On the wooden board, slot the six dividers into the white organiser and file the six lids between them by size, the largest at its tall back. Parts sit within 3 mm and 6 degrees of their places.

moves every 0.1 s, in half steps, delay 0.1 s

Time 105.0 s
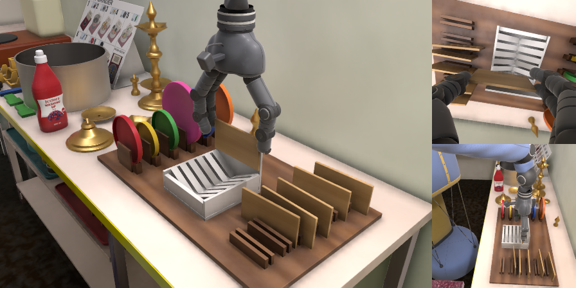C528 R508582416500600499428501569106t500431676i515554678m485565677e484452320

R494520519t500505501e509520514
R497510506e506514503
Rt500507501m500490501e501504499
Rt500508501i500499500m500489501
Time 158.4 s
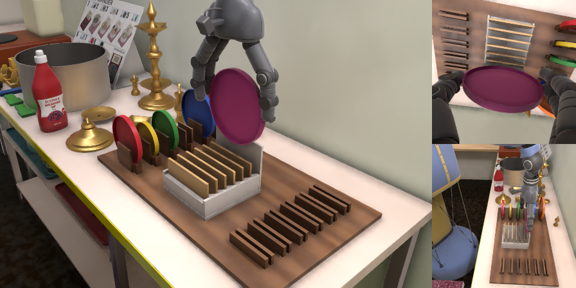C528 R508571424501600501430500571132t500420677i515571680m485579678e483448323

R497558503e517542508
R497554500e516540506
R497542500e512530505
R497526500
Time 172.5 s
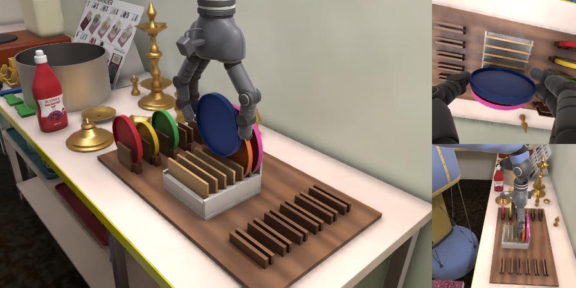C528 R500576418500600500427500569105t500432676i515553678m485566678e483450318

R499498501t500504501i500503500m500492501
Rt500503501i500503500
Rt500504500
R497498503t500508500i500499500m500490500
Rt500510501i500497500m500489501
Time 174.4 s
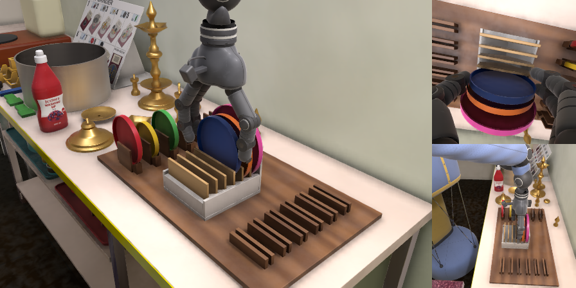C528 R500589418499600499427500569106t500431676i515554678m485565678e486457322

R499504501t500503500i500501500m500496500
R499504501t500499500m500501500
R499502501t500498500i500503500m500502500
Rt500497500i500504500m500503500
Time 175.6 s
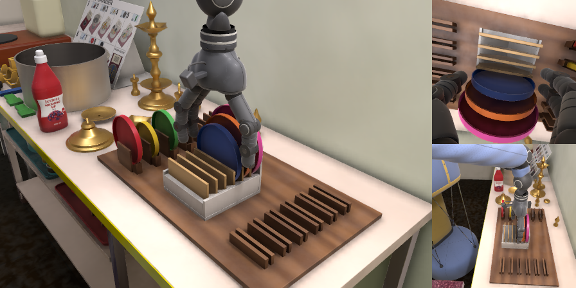C528 R500589418499600499427500569127t500424676i515573678m485575678e486457321

R460424520e482454505
R435432529t500505500i500496499m500495500e484462515
R417456537t500504501i500498500m500496501e491476524
R407478542t500507501i500496501m500494501e497488535
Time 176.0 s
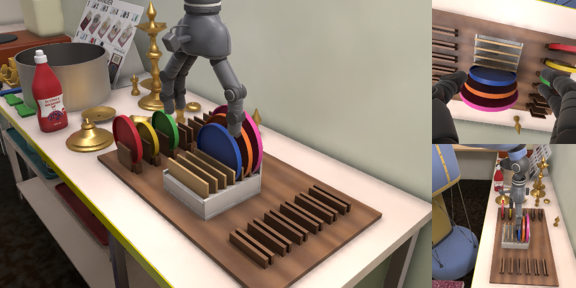C528 R492574422499600499427500569125t500425676i515572678m485574678e482448322

R403498543500500500500t500499500i500499500m500498500e502500542
R403512543t500501500i500496500m500497500e505508548
R403522543t500499500i500500499m500501500e508516553
R408530540t500502500i500499500m500498500e509522558
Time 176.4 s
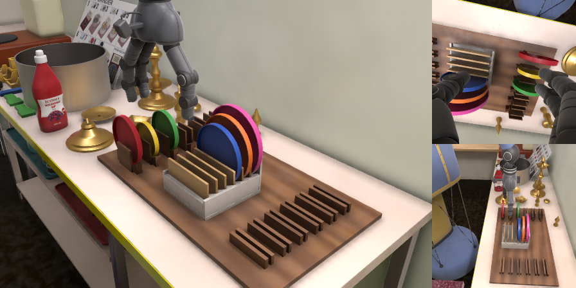C528 R472573431500600499427501569118t500428677i515569678m485569678e482446331

R421536536501498499500t500500499i500501500m500501500e511526553
R437536526i500501500e510528545
R461532516501500501500t500499500e509526525
R482522508
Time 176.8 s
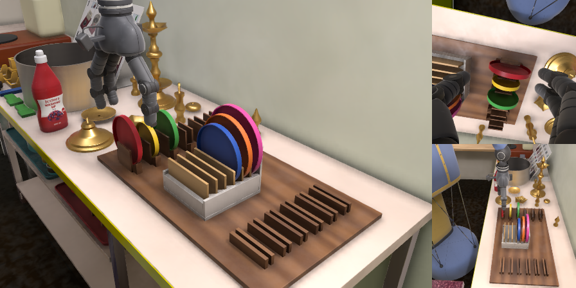C528 R455581438501600500427501568117t500429676i515569678m485569678e483450344

R493510502
hold
R499498501
hold
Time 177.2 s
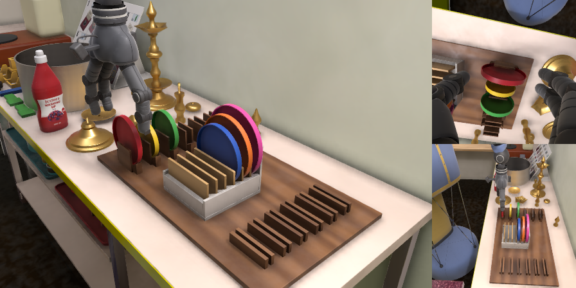C528 R453584439500600500427500568118t500429677i515569678m485569678e484453346

R499502501
R497510503
R497522503t500502500i500499500
R497536503t500505500i500497500m500497500
R496542502i500496500m500496500
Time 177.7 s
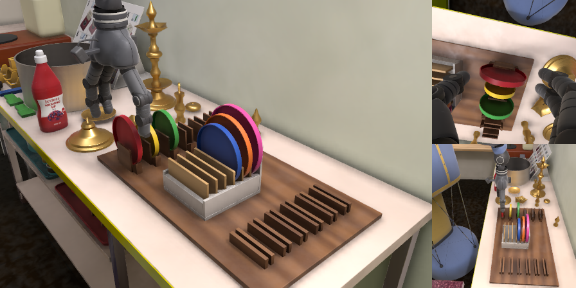C528 R453587439500600500427500569118t500429677i515569678m485569678e485455347

R496536502t500511500i500488500m500488500
R499522501i500488500m500488500
R497508500t500508500i500490500m500489500
Rt500493500m500501500
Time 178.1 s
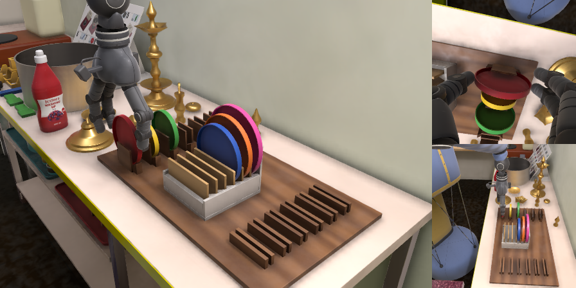C528 R453594439500600500427500569099t500438677i515559678m485560678e487461349

Rt500497500i500499500m500498500
Rt500502500i500498500m500496500
Rt500507500i500496500m500493500
R499492501
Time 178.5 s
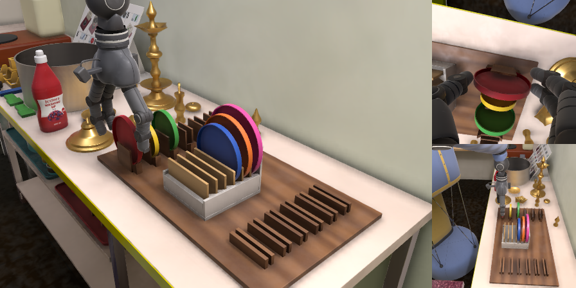C528 R453594439500600500427500568099t500435677i515555678m485559678e487461349

R499482501t500510500i500493500m500489500
R499464501e491474492
R499440501i500495500m500488500e487458485
R508422494t500509500m500487500e483448468
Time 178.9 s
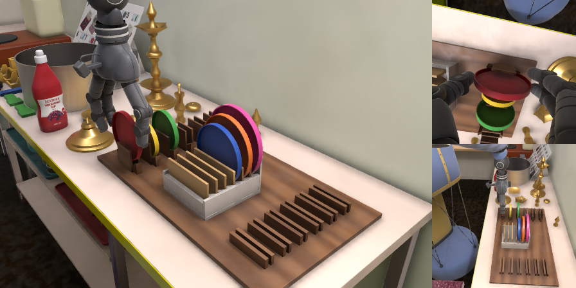C528 R453591439500600500427500569093t500438677i515548678m485558678e486458348

R528412485e481446453
R551418471e483454436
R572436460e489468427
R587458453e491482427
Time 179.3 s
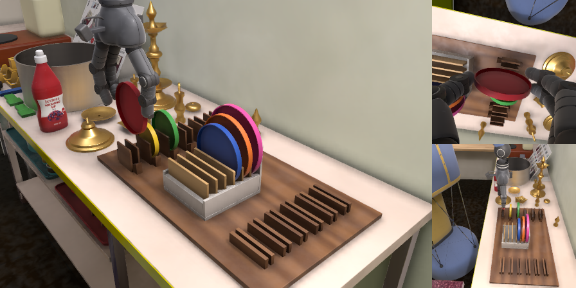C528 R459574435500600500427500568091t500438676i515546678m485558678e482446338

R594474451e494494429
R594490448e498504438
R594502448e501510443
R587516450e504516455
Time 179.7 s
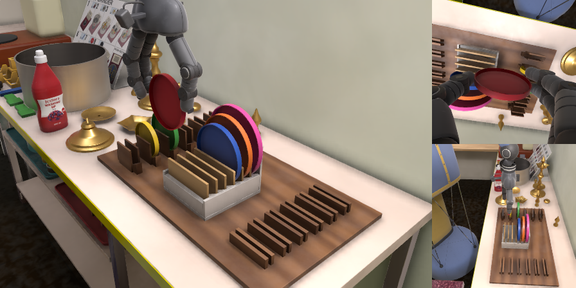C528 R479568424500600500427499568091t500438676i515546678m485558678e481444322

R571530459
R550538473
R525536488
R506522497
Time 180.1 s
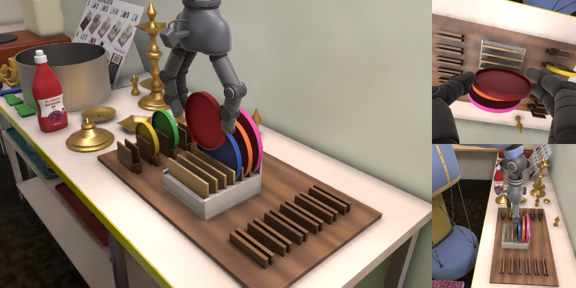C528 R495574415499600500427499568091t500438676i515546678m485558678e482448315

R499508501
hold
hold
R496500502501500499500
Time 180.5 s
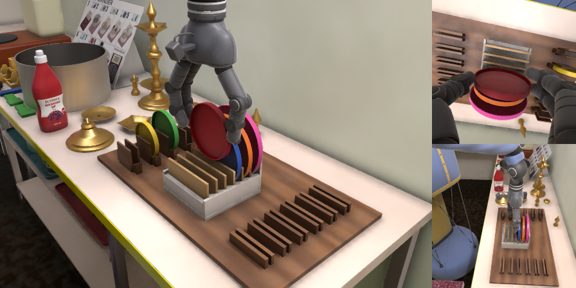C528 R496577414500600500427500568091t500438676i515546678m485558678e483451315

R494506503503502497500
R494512503
R496518502
R497534503
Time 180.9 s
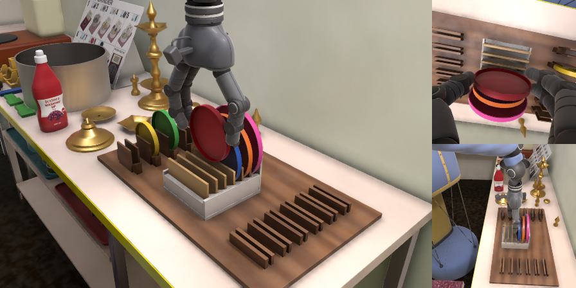C528 R496579415501600501428500569091t500438676i515546678m485558678e483452314

R499546501e513530509
R497548500e512530508
R497540500e510528507
R496526502
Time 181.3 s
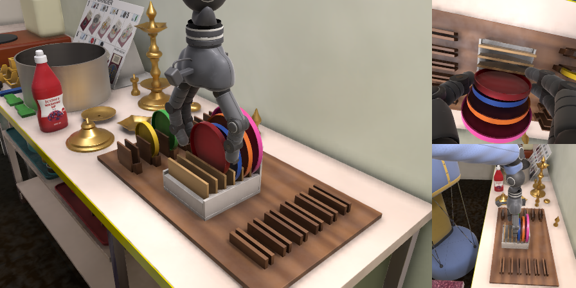C528 R496588415501600501428500569091t500438676i515546678m485558678e485457316

R499510501t500507500m500490500
R497506500t500502500m500497500
R497504500t500499500i500501500m500501500
R499502501t500498500i500503500m500502500
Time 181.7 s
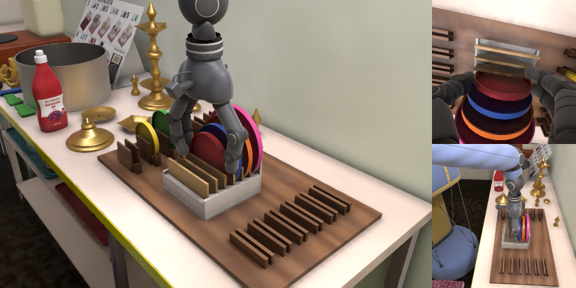C528 R496592415501600501428500569092t500438676i515546678m485559678e486460316

R499502501t500497500i500504500m500503500
Rt500496500i500506500m500504500
Rt500490500i500525500m500511500
Rt500492500i500529500m500508500
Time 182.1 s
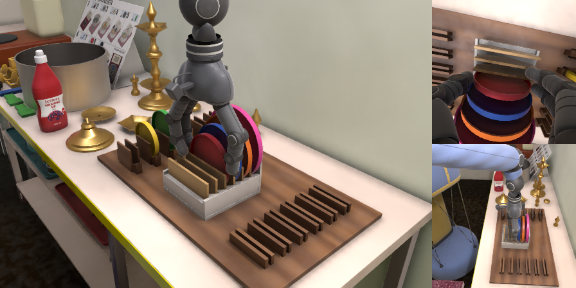C528 R496593415501600501428500569097t500435676i515546677m485562678e487460316

R499496501t500497500i500530499m500504500
R499488501t500501500i500512499
R496468502t500502500i500498500
R492448503i500492501
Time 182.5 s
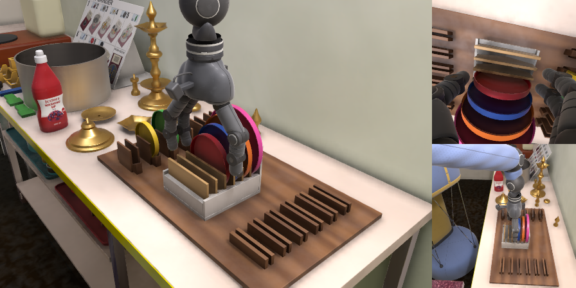C528 R496592415501600501428500569122t500429677i515577677m485569678e486460316

R483432512
R469424528e484454518
R454434547t500503500i500495500m500495500e486456539
R442456566i500495500
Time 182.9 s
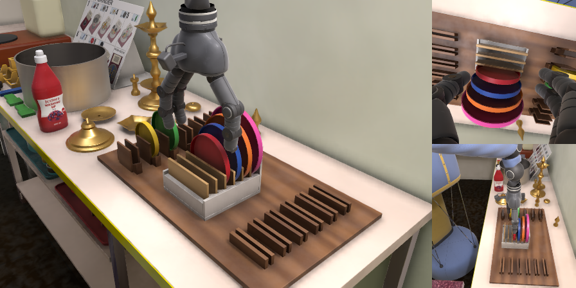C528 R492579417502600502428500569117t500430676i515570678m485569678e483452316

R438482576499498501500i500495500m500495500
R441500582t500503500m500497500
R447514584499500501500t500503500i500498500e505512592
R452526587499500501500t500499500e505520595
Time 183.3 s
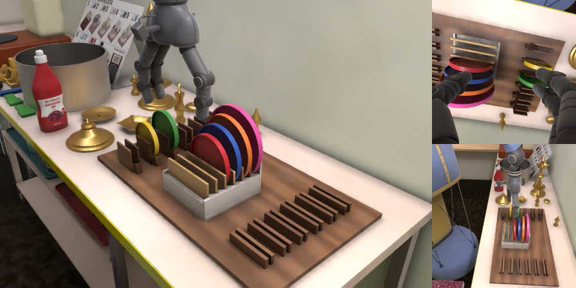C528 R480574433501600501427500569109t500433676i515564678m485564678e483448331

R459532582499498501500t500502500i500496500m500496500e505528589
R470538571t500500501i500499500m500499500e506534573
R482536552t500502500e505532554
R490528529
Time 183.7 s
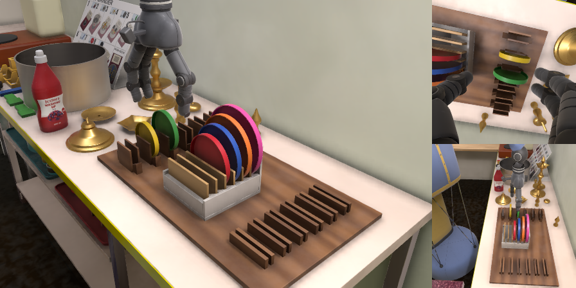C528 R472581450500600499427501568105t500434677i515562678m485562678e483453351

R495516512m500501500
R496508504
hold
hold
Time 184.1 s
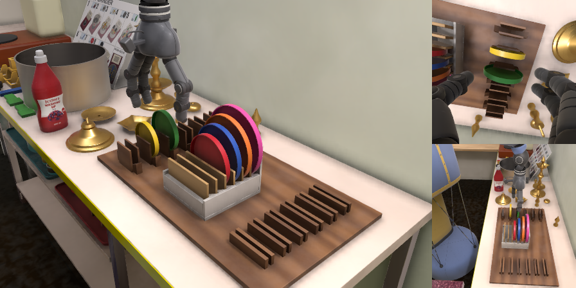C528 R471586454500600500427500568104t500436677i515562678m485562678e484456356

hold
R499508501
R499520501i500499500m500499500
R499536501500498500500t500504500i500497500m500497500
R499542501i500496500
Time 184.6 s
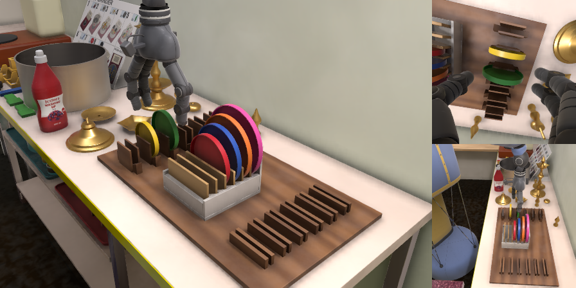C528 R471588454500600500427500568104t500436677i515562678m485562678e485458356

R499534501t500511500i500489500m500489500
R497520500t500510500i500488500m500488500
R497508500t500508500i500490500m500489500
Rt500493500m500501500
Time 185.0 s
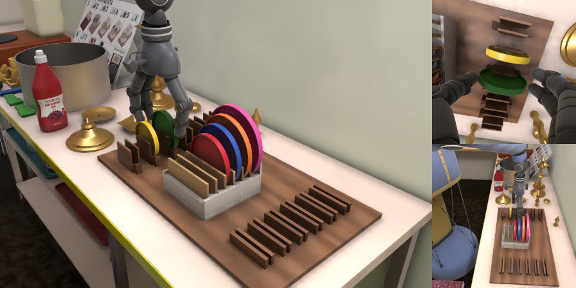C528 R471595454500600500426500567086t500445677i515553678m485553678e486463357

Rt500497500i500500501m500499500
Rt500502500i500499500m500496500
Rt500507500i500496500m500493500
R499494501
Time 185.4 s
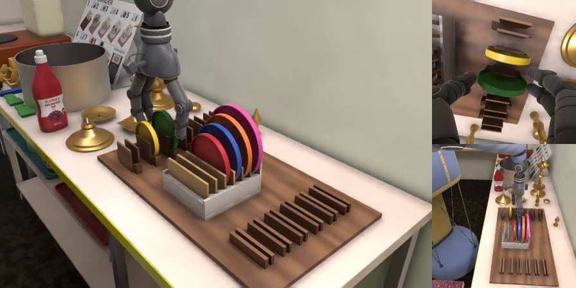C528 R471596454500600500426500567086t500442677i515549678m485552678e486464357

R499484501t500508500i500494500m500490500e497488497
R499466501i500495499e494476495
R497444500t500508499i500496499m500489499e491466489
R495428490t500508499i500497499e489456474
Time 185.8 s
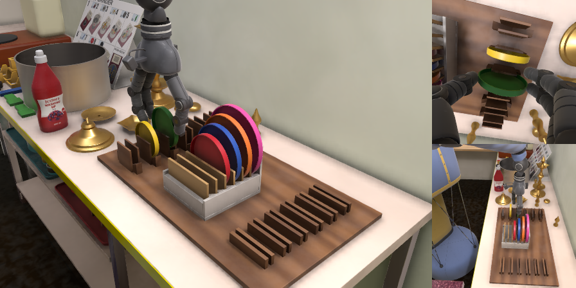C528 R471593454500600500426500567080t500444677i515543678m485551678e485461357

R497418468i500498500m500488499e488452454
R499420442t500508500e489450430
R505434421e491458410
R515452407e495472400
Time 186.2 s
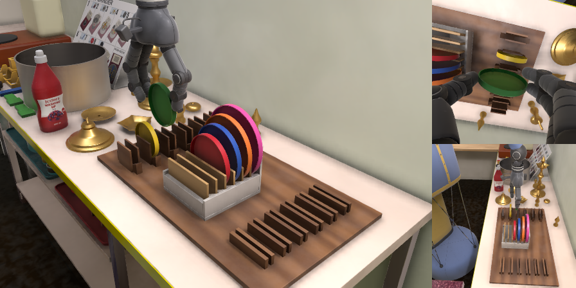C528 R471576447501600500426500567078t500445676i515540677m485551678e483450347

R527470403e496484395
R540484406e495492403
R555500414e497504412
R562514427499498501500e500516429
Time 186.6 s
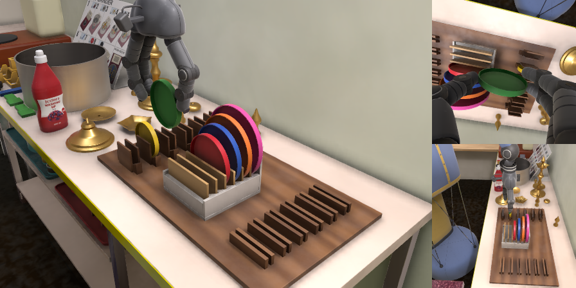C528 R477569426500600501426500567078t500445676i515540677m485551678e481445325

R559530448
R545538469
R522534488
R508522497
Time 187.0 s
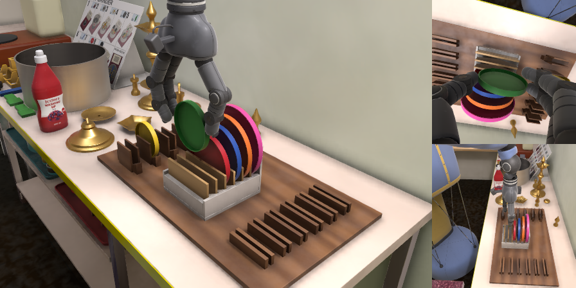C528 R489575414499600501425499567078t500445676i515540677m485551678e482449313

hold
hold
hold
hold
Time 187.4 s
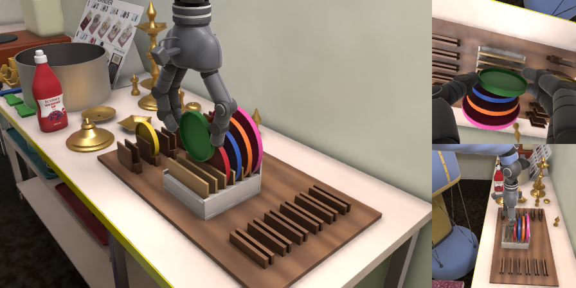C528 R490578413500600500425500567078t500445676i515539677m485551678e483451313

R499502501
R499506501
R497510503
R497516503
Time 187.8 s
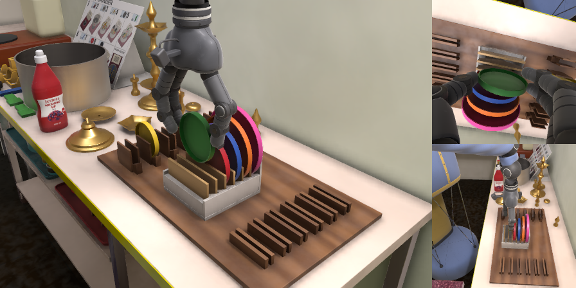C528 R490579413500600500425500567078t500445676i515539677m485551678e483452313

R499528501
R499540501e510524507
R497542500
R497534500
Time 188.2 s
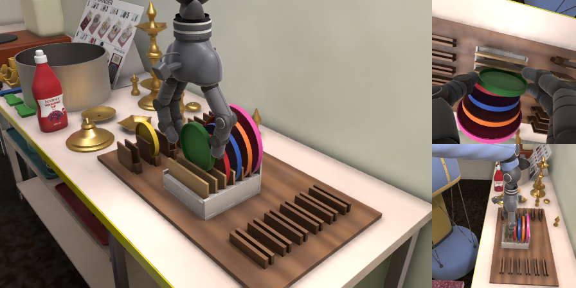C528 R490586413500600500425500567078t500445676i515539677m485551678e485456315

R497520503
R497508503t500506500m500491499
R496504502t500502500m500497500
R497504500t500499500i500501500m500501500
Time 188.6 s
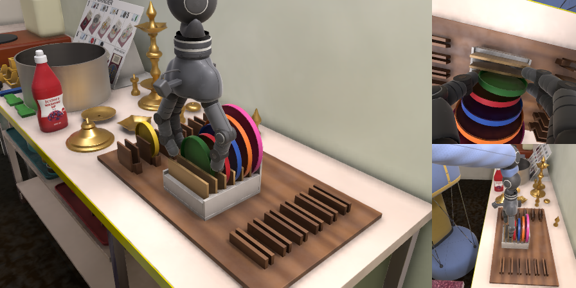C528 R490591413500600500425500567078t500445676i515539677m485551678e486459316

Rt500498500i500503500m500502500
Rt500497500i500504500m500503500
Rt500496500i500505500m500504500
Rt500491500i500518501m500509500
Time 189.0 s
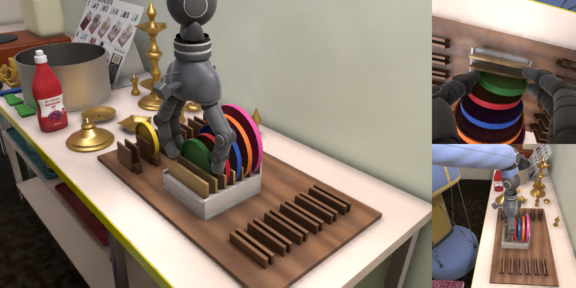C528 R490592413500600500425500567083t500442676i515542677m485554678e486460316

Ri500518501m500506500
R500498500i500514500
R503494494
R502488491t500501500
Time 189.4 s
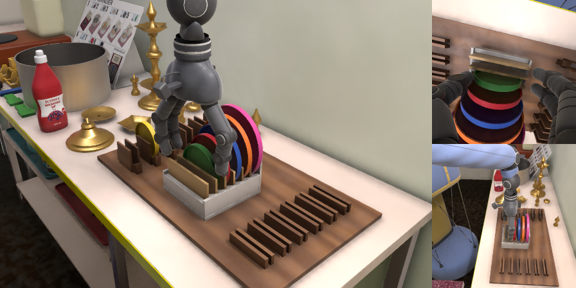C528 R491592413500600500425500567103t500434677i515559678m485561678e486460316

R500476494t500503500m500501500
R493464502
R482446511
R466440525t500502500i500499500e488462516
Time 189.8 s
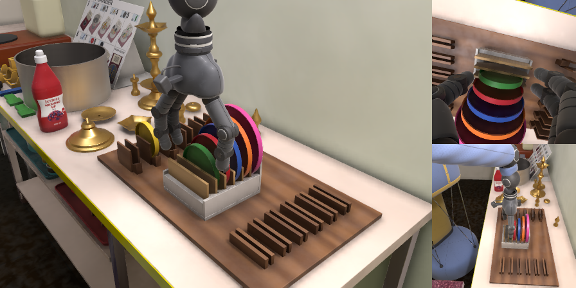C528 R491588412500600500425500567102t500436677i515561678m485561678e485457313

R442450545t500504500i500497500m500498500e492466539
R426468562t500502500i500498500m500499500e498480558
R424488574e503494573
R428502581500498500500t500504500i500497500m500497500
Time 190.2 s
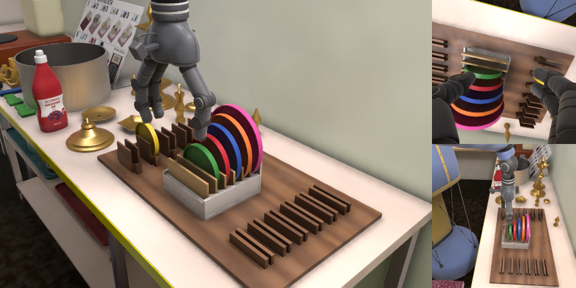C528 R480578421500600500425500567098t500439676i515559678m485560678e483450321

R434516583t500499500i500499500m500501500
R442526583t500502500i500497500m500498500
R456532574t500499500i500499500e505526583
R468532558t500501500i500498500m500499500
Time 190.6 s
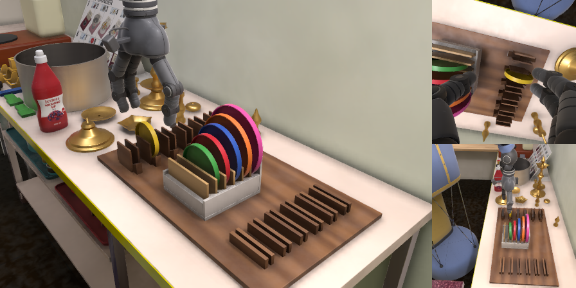C528 R466581438500600500425500566096t500440677i515558678m485560678e484452341

R483528533i500499500m500499500
R492520514t500502500i500498500m500499500
Rt500505500i500496500m500496500
Rt500500501i500500501m500500499
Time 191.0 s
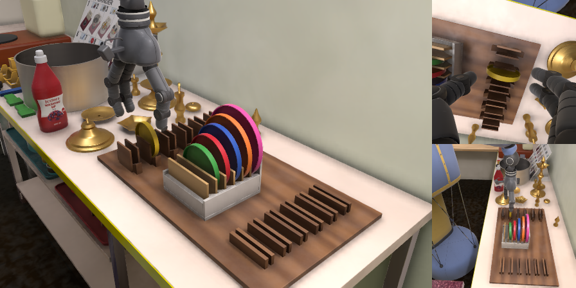C528 R462587446500600500425500566094t500441677i515556678m485558678e485456351

R497498500t500499500i500502500m500499500
hold
hold
R499510501
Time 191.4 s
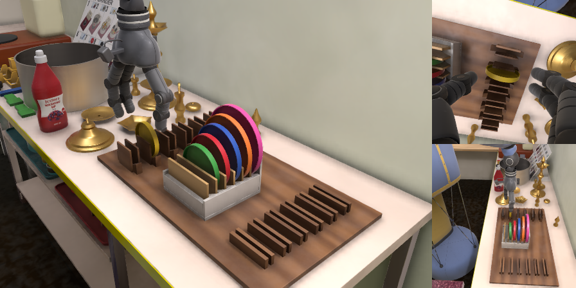C528 R462588447500600500425500566093t500442677i515557678m485557678e485457351

R499522501
R499536501500502500500t500503500i500497500m500498500
R499542501m500497500
R497536500t500511500i500489500m500489500
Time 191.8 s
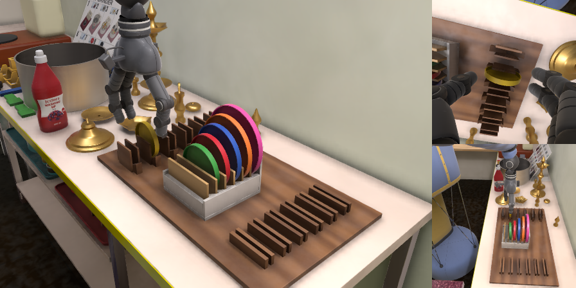C528 R462592447500600500425500566092t500442677i515557678m485556678e486460352

R497522500t500512500i500488500m500488500
R499508501t500511500i500488500m500488500
Rt500501500i500499500m500500499
Rt500503500i500501500m500499500
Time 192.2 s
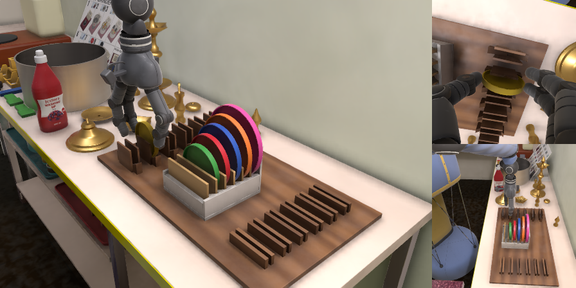C528 R462598446500600500426500567072t500451677i515545678m485547678e487465353

R496500502t500506499i500499499m500496499
hold
Rt500509499i500495500m500492500
R499494501t500509499i500496500
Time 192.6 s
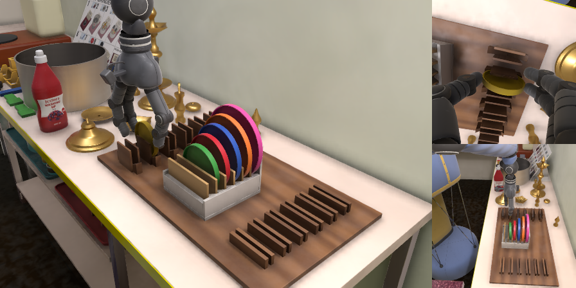C528 R462598446500600500426500567070t500452676i515543677m485547678e487465353

R499482501m500491499e494486500
R499464501i500497500m500489499
R499442499t500508499
R504428481
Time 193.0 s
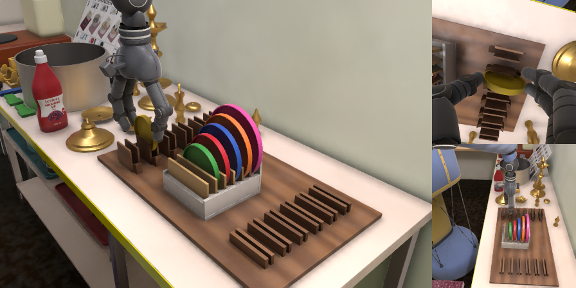C528 R462593446500600500426500567067t500454676i515539677m485548678e486461352

R512428454
R526438431e490456417
R538454418
R548468413497498500500
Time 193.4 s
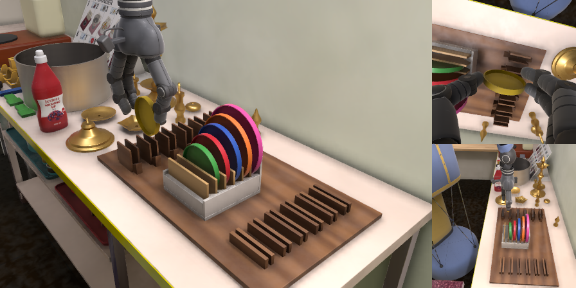C528 R466579435500600501425500567067t500454676i515538677m485548678e484452339

R558482414
R561494425e494498418
R559508440500498500500e496506436
R545516460
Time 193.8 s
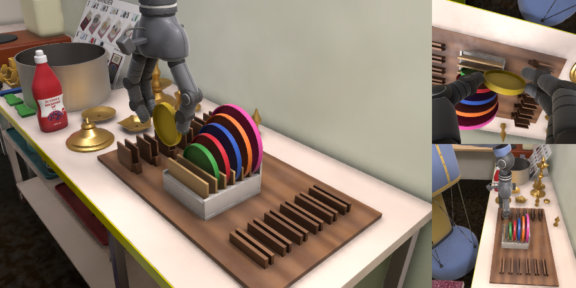C528 R479576417500600500425500566067t500454676i515538677m485548678e483449319

R526520481
R510516495
hold
hold
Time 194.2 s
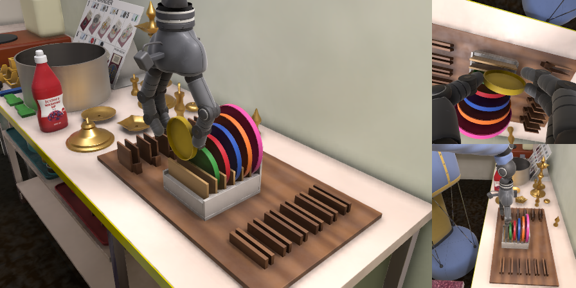C528 R484580413500600500424500565067t500454676i515538677m485548678e483452313

hold
hold
R500502500
R501506499
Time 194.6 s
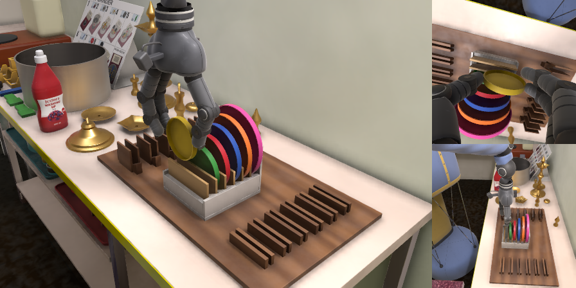C528 R484580413500600500424500565067t500454676i515538677m485548678e483452313

R501514499
R499522501
R496536502
R497546500
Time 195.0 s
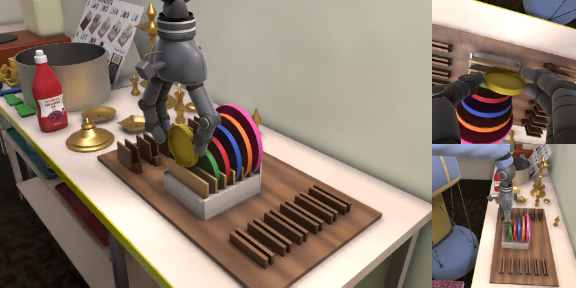C528 R484585413500600500424500565067t500454676i515538677m485548678e484454314

R497536500
R499518501t500506499m500491499e503510506
R497506500t500502500m500497500e500502503
R496504502t500499500i500501500m500501500
